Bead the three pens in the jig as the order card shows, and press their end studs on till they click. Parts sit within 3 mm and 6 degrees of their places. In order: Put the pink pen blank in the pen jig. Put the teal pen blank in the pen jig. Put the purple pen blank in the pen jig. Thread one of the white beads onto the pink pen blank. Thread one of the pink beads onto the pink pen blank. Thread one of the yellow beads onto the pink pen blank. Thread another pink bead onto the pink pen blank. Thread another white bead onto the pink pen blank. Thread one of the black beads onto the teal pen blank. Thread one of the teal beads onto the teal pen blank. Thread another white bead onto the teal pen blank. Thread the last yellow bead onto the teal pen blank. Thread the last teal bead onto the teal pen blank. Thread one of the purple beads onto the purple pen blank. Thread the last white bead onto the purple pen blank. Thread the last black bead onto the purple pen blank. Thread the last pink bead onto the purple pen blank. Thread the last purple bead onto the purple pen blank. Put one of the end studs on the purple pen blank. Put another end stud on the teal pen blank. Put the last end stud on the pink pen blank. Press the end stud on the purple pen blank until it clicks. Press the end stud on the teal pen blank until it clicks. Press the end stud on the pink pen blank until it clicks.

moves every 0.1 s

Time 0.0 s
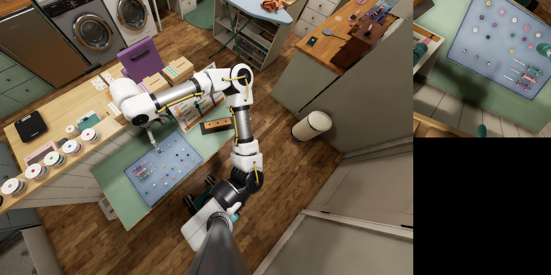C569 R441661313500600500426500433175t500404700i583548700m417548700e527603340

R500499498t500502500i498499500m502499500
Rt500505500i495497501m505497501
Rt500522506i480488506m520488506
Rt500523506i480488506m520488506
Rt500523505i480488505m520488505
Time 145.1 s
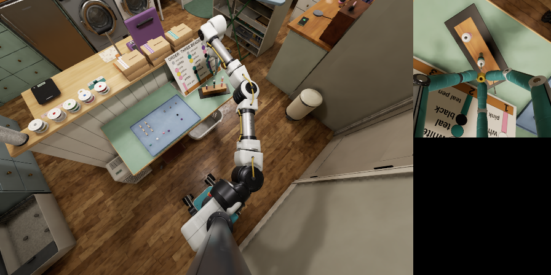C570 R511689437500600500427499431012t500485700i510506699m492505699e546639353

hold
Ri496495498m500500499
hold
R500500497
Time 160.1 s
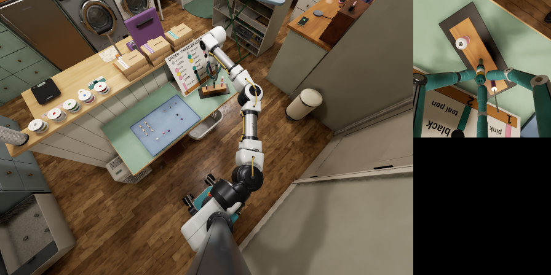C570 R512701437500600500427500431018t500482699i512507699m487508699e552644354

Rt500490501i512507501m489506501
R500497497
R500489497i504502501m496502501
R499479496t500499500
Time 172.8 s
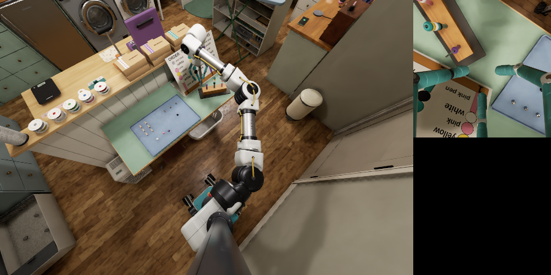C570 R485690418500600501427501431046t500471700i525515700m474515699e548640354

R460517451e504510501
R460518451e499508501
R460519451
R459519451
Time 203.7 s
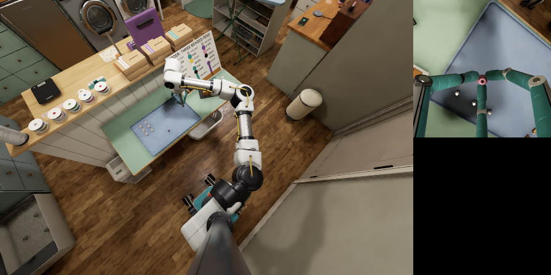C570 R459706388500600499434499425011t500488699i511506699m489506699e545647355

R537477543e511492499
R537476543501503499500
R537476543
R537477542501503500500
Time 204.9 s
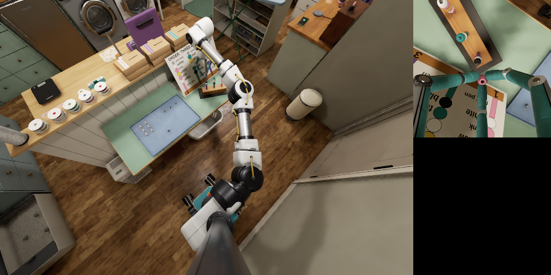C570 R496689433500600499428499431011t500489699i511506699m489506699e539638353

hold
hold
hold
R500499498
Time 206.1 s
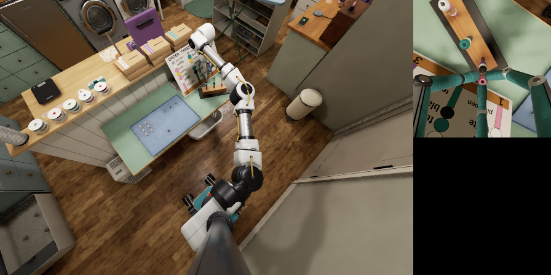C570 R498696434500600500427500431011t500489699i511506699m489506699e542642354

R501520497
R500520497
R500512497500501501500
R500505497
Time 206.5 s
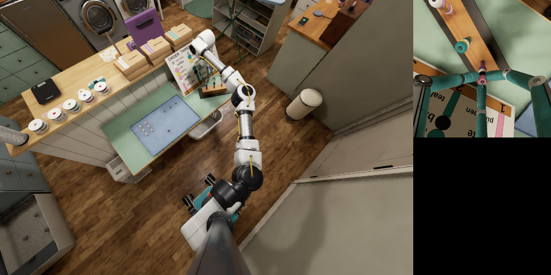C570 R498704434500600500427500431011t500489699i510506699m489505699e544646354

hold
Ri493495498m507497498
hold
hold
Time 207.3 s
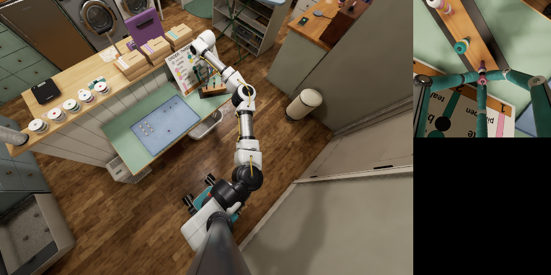C570 R498704434500600500427500432012t500488699i511506700m489506699e545646354

Rt500499500i501501500m499501500
Rt500498500i502501500m498501500
Rt500498500i502501500m498501500
Rt500494500i505503500m495503500
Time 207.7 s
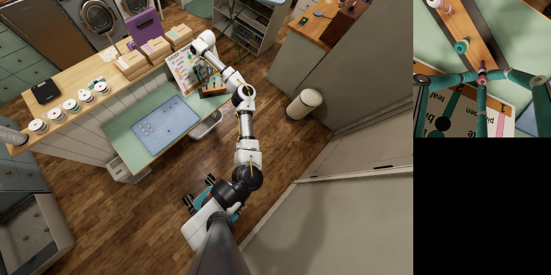C570 R498704434500600500427500432016t500486699i513507700m487507700e545646354

R500496497t500489500i509505500m491505500
R500489497t500486500i512507500m489507500e492493501
R500479497
R498464496
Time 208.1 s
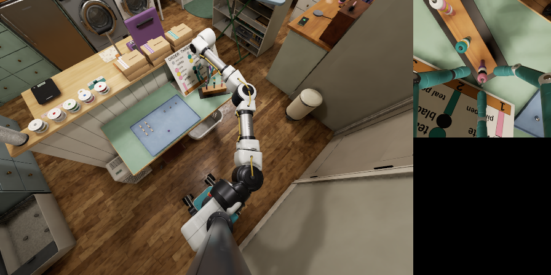C570 R498702434500600500427500432040t500473699i523513700m477513700e544644354

R495455492
R485462479
R473479464
R466498455e515504501
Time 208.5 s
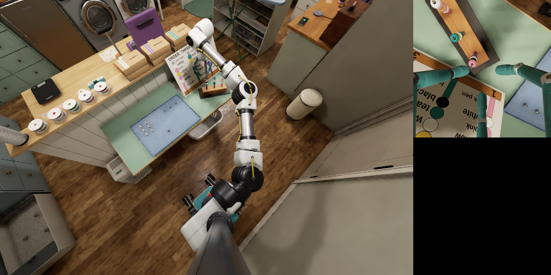C570 R495689430499600500427500432046t500471699i526515700m475515700e545639354

R465510452e516508500
R464517452e510510501
R464520452e506512501
R464522453e502512501
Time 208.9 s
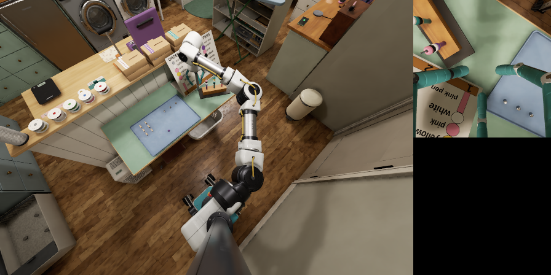C570 R480694411500600501427501432046t500471699i526515700m475515700e550642354

R465522454
R465522454
R464522454
R464522454
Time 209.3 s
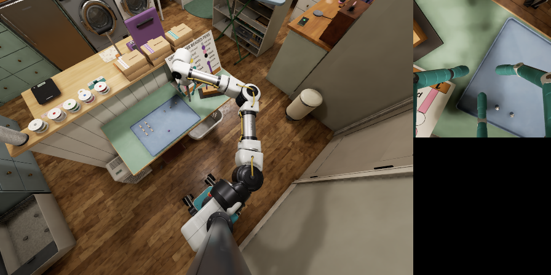C570 R469701397500600501427500432046t500471699i526515700m475515700e549646354

R464521454e487508501
R465521453e484507501
R465521453e481508501
R465522454e478510501
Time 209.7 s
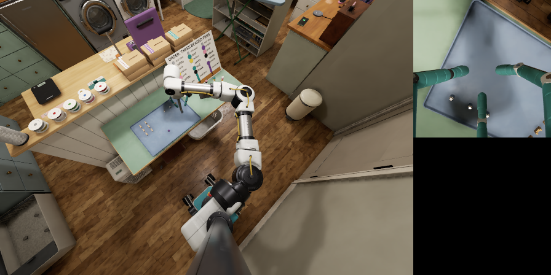C570 R455711378500600501427500432046t500471699i526515700m475515700e543649355

R464522455
R465522454
R465521454
R467520456
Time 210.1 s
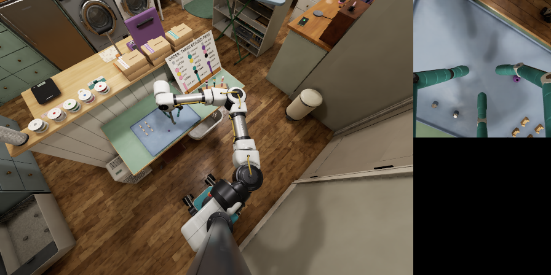C570 R442719361500600500427500432046t500471699i526515700m475515700e534653355

R469519459e471509497
R475515468
R483510477
R491505487
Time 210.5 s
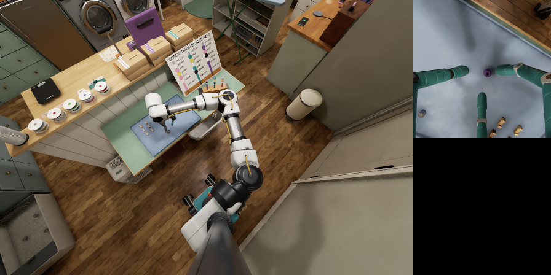C570 R433725349500600500427500432046t500471699i526515700m475515700e525655353

hold
hold
hold
R500505499t500502501i497498500m503498500
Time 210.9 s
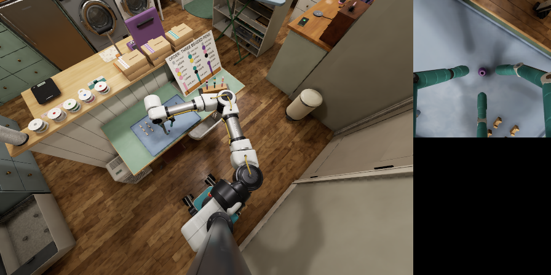C570 R432726348500600500427500432046t500471699i526515700m475515700e524656353

R500512499t500508501i492495500m508496500
R501517498t500507500i494496500m505497500
R501517498t500506498i493496498m507496498
R501514498t500503500i498499500m502499500
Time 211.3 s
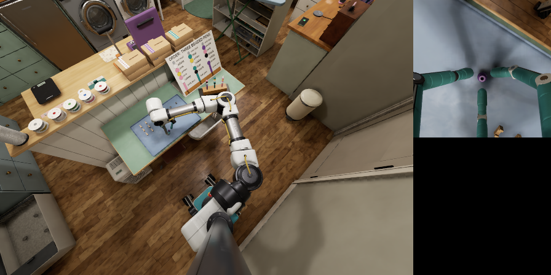C570 R432732348500600500427500432029t500479699i518510699m482510699e525659353

R500509499t500502500i497499500m502499500
R499504499t500505499i494497498m505497499
Rt500502500i498499500m501499500
Rt500502499i497498499m502499499
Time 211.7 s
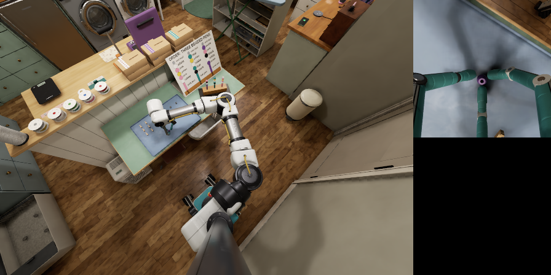C570 R432734348500600500427500432021t500483699i514508699m485508699e524660353

Rt500504499i495497499m504497499
Rm505497499
Rt500503500i497498499
R500499499t500496502i503502502m497502502
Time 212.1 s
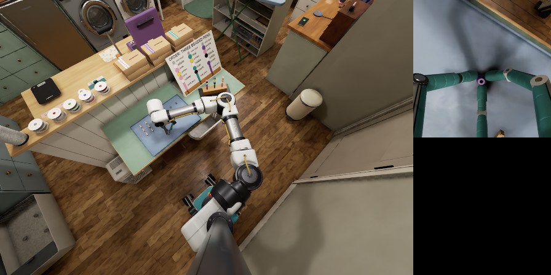C570 R432734348500600500427500432014t500486698i511506698m488507698e524660353

Rt500501500i498499500m502499500
Rt500502499i496498499m504498499
Rt500504499i494496498m506497498
hold
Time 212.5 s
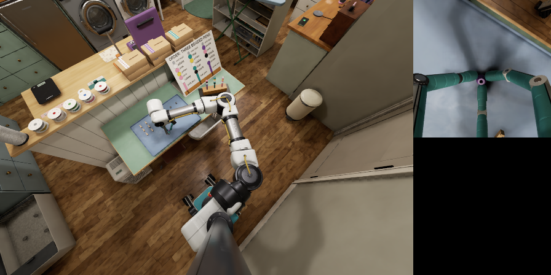C570 R432734348500600500427500432013t500486698i510506698m489506698e524660353

hold
R500498499i496498499
R501495499
R501487500
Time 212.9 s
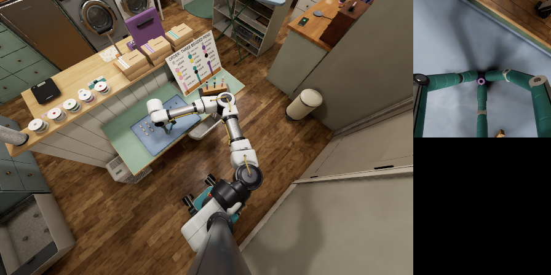C570 R432734348500600500427500432012t500486698i510506698m489506698e525660353

R503479502
R510473512
R519470523e518484503
R528471535e526484503
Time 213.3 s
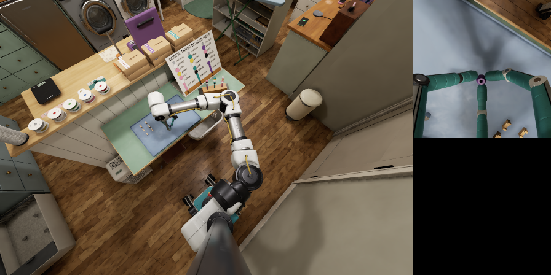C569 R436726352500600500427500432012t500486698i510506698m489506698e528656354

R533472541
R536474543
R536475544500500499500
R536474545
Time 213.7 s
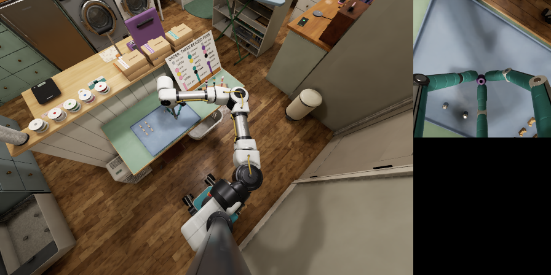C570 R447717369499600500427499432012t500486698i510506698m489506698e539652355

R536474545
R536474544e522489499
R535475544
R535475544
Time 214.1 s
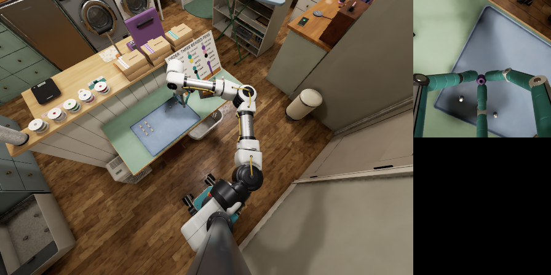C570 R462707388500600499427500432012t500486698i510506698m489506698e547648355

R535474544
R536474544
R536474544
R536474544e500488499
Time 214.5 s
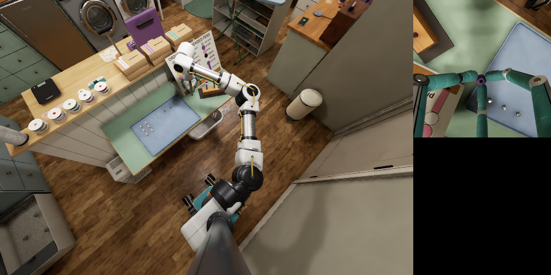C570 R475698405500600499427499432012t500486698i510506698m489506698e550645354

R536475544
R536476545
R536480545
R535486543
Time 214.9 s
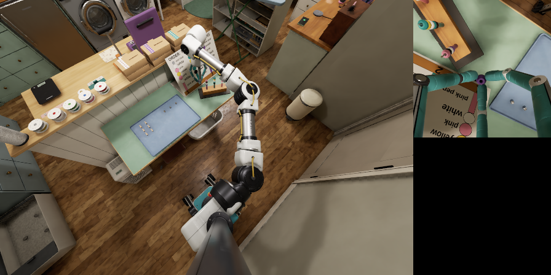C570 R488690422500600499427499432012t500486698i510506698m489506698e547641354

R533492539
R526496531m503497499
R518499521
R510499511
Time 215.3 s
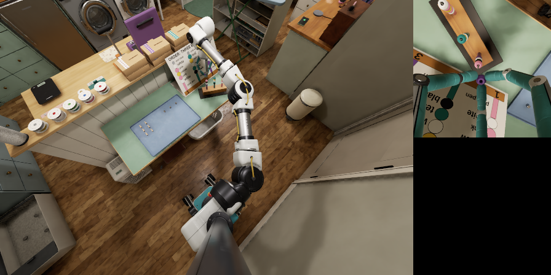C570 R497689433500600499427499432012t500486698i509506698m489506698e539638353

hold
hold
R500499497t500503499m504499499
hold
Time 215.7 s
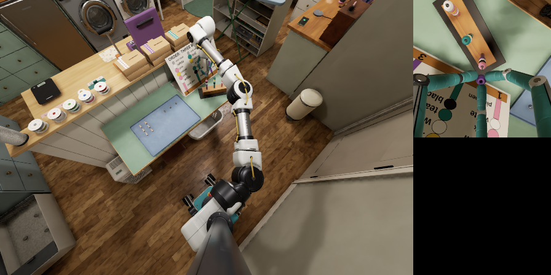C570 R497689434500600500427500432012t500486698i509506698m489506698e538638353

R500500497
R501506496
R502512495e507506500
R503515495
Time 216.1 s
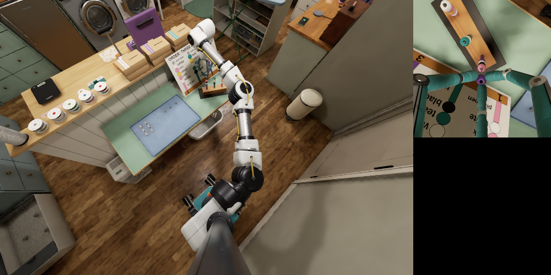C570 R498692434501600500427500432012t500486698i509506698m489506699e540639354

R502514496
R501513496
R500513497
R500514497
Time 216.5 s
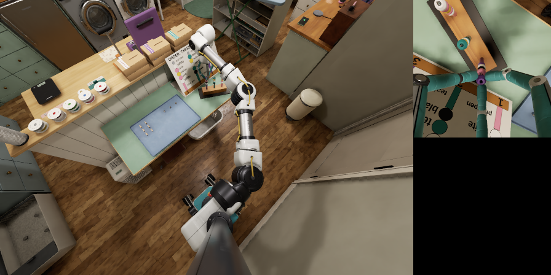C570 R498697434500600500427500432012t500486698i509506698m489506699e543642354

R500513497
R501509497
hold
hold
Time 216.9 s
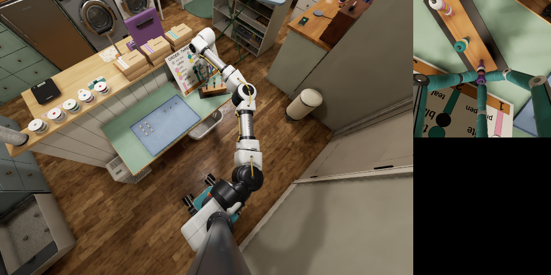C570 R498701433500600500427500432012t500486698i509506698m489506699e545644354

hold
hold
hold
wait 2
R500498497t500501499i498498499m502499499
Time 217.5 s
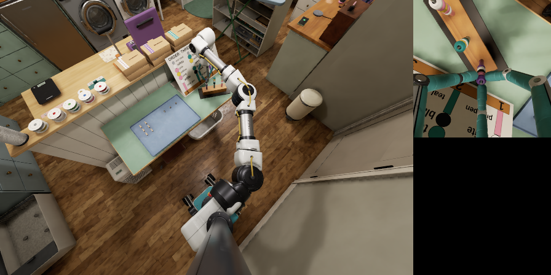C570 R498701434500600500427500432012t500486698i509506698m489506699e545644354

R500497497t500501500i500500501m500500501
Rt500499500i501501500m499501500
Rt500498500i501501500m498501500
Rt500497500i502501499m498501499
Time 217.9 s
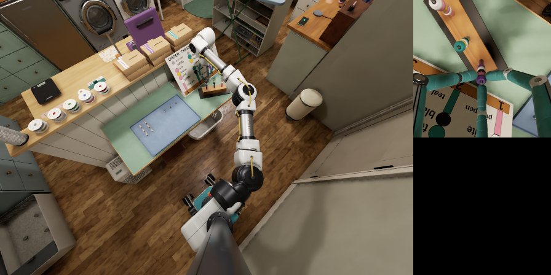C570 R498701433500600500427500432015t500485698i511507699m488507699e545644354

Rt500497500i503501500m497501500
Rt500494501i508504501m494504501
Rm494504501
Rt500496501i506503501
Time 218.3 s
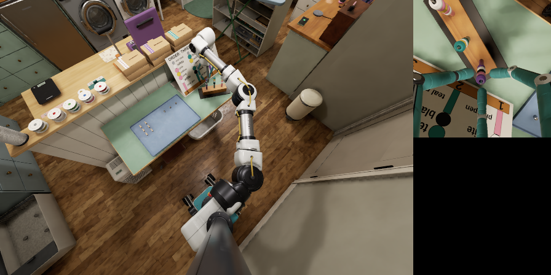C570 R498701433500600500427500432030t500478699i518510699m481511699e545644354

R500497497i503502500
R500489497t500499500
R498478497t500499500
R492466494
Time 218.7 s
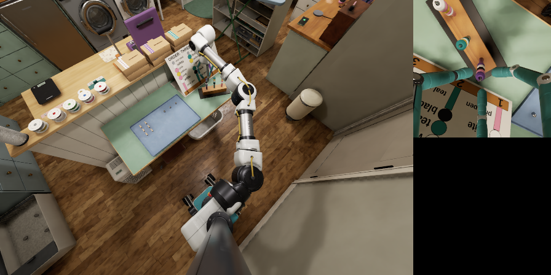C570 R498696433500600500427500432033t500477699i520512699m480511699e544643354

R483462490
R468475483
R455495478e479497498
R449516475
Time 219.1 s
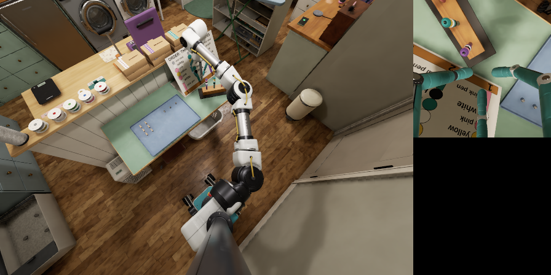C570 R488689429500600500427500432033t500477699i520512699m480511699e538639354

R451528476
R453534476
R454536477
R454535477
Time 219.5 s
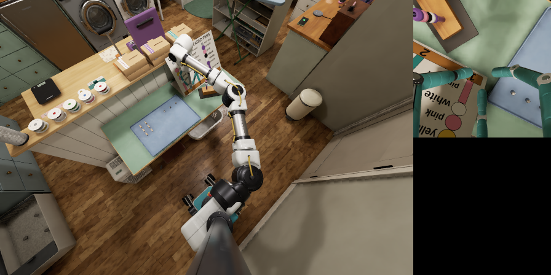C570 R470701421501600500427500432033t500477699i520512699m480511699e533644354

R454535477e476516498
R454536478e472515497
R454536478e470516495
R455534478e468517494
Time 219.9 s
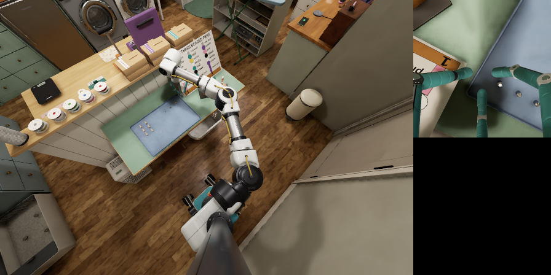C570 R451716412501600500427500432033t500477699i520512699m480511699e524650353

R459532479e469517493
R467525484e473514492
R477517488
R488508493
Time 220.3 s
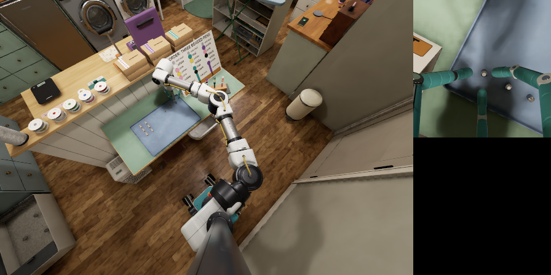C570 R440725407501600500427500432033t500477699i520512699m480511699e515654351

hold
hold
hold
hold
R501505498t500505500i496498500m504498500
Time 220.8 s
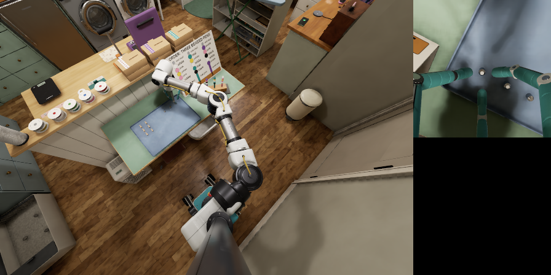C570 R440726406500600500427500432033t500477699i520512699m480511699e514655350

R501512498
R501517498t500505500i496498500m504498500
R500517499t500504500i496498500m504498500
R500513498t500503499i496497499m505497499
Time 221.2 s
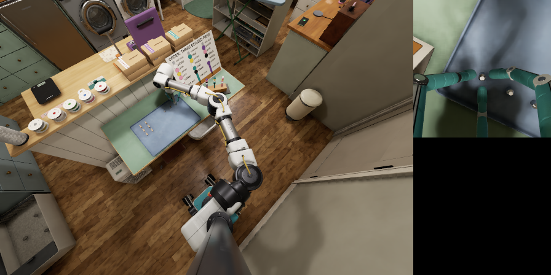C570 R440731406500600500427500432022t500483699i516509699m485509699e514658350

R500509498t500501500i499499500m501499500
R500504498t500502499i498499499m502498499
Rt500505499i495497498m505497498
Rt500501500i499499500m502499500
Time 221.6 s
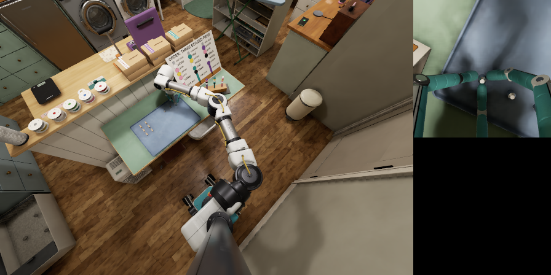C570 R440734406500600500427500432012t500488698i511506698m490506698e514659350

Rt500503499i495497499m505497499
Rt500497501i503502502m496502502
hold
Rt500497501m496503501
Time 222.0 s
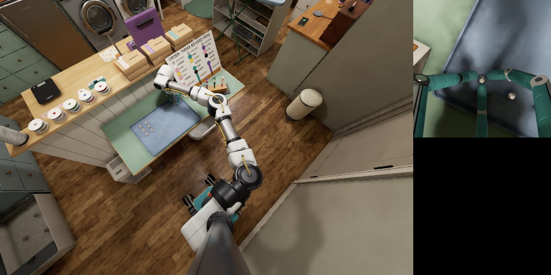C570 R440734406500600500427500432017t500485699i513508700m487507700e514659350

Rt500501500i498499500m502499500
Rt500504500i496497500m505498500
hold
R501498498t500504500i496498500m504498500
Rt500501500i499499499m501499499
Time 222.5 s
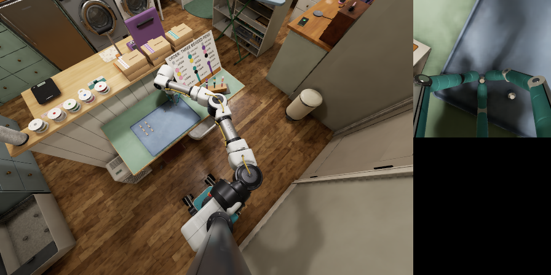C570 R440734406500600500427500432011t500488699i510506700m490506700e514659350

Rt500504498i493496497m507496497
Rt500505498m508495497
Ri493496497
Rm507496498
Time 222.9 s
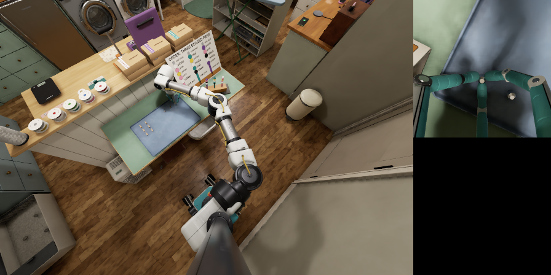C570 R440734406500600500427500432009t500489699i510505699m492505699e514659350

R500497498
R500494498i493496498
R501487499
R504479500
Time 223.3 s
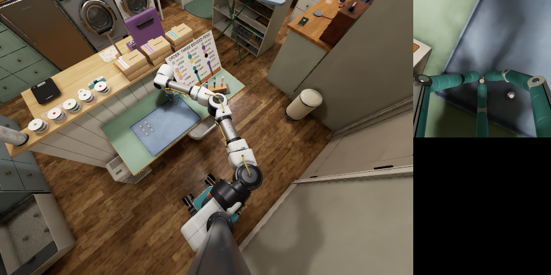C570 R440733406500600500427500432008t500489699i509505699m491505700e514659350

R512470504
R521465507e514484503
R532463512e520482505
R539462516
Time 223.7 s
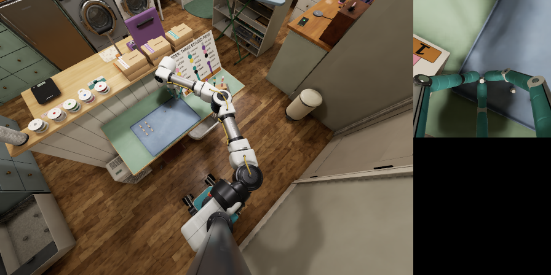C570 R446721410500600500427500432008t500489699i509505699m491505700e520653352

R543462518
R543462518
R543462518
R544462518
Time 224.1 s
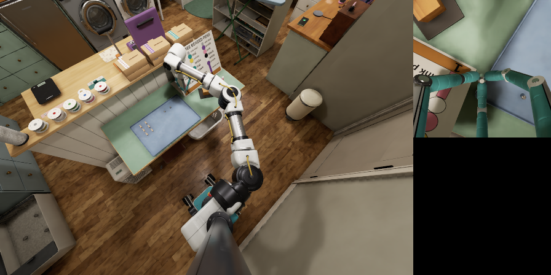C570 R462708417500600500427500432008t500489699i509505699m491505700e529647354

R544462518
R544463518e510482499
R545465519e508482498
R546469519
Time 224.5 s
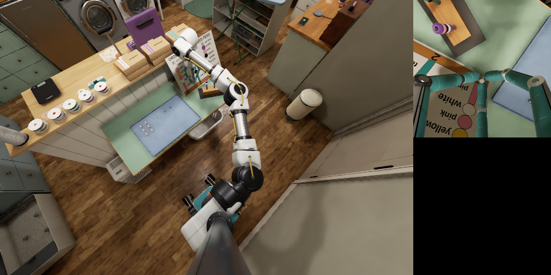C570 R478695425500600500427500432008t500489699i509505699m492505700e535641354

R546477519
R545486518
R536493514
R526498509
